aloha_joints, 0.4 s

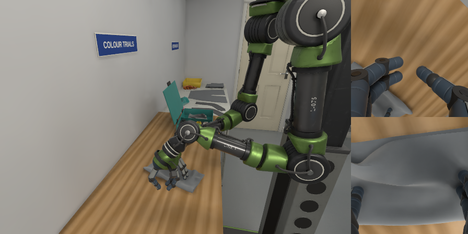R joints -38 1 84 -36 -65 -114, 451 -6 877, 0 0 -100, -95 32 0, 126, tips 0 -75 146, 12 74 146, -12 74 147. L joints -5 -17 121 -22 -65 -144, 433 230 1002, 10 -1 -99, 88 46 9, 18, tips 0 18 145, 12 -17 146, -12 -17 147. Torso joints 799. Base. Camera 283 736 1494, 19 -90 -38, -98 -20 0
[-0.084, -0.297, 2.114, -0.392, -1.127, -2.517, 0.14, 0.000, 0.018, 0.145, 0.012, -0.017, 0.146, -0.012, -0.017, 0.147, -0.662, 0.022, 1.464, -0.628, -1.134, -1.987, 1.00, 0.000, -0.075, 0.146, 0.012, 0.074, 0.146, -0.012, 0.074, 0.147, 0.799, 0.000, 0.000, 0.000]

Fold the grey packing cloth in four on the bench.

[-0.084, -0.297, 2.114, -0.392, -1.127, -2.517, 0.14, 0.000, 0.018, 0.145, 0.012, -0.017, 0.146, -0.012, -0.017, 0.146, -0.651, -0.035, 1.521, -0.538, -1.002, -2.221, 1.00, 0.000, -0.074, 0.146, 0.012, 0.073, 0.147, -0.012, 0.073, 0.146, 0.799, 0.000, 0.000, 0.000]
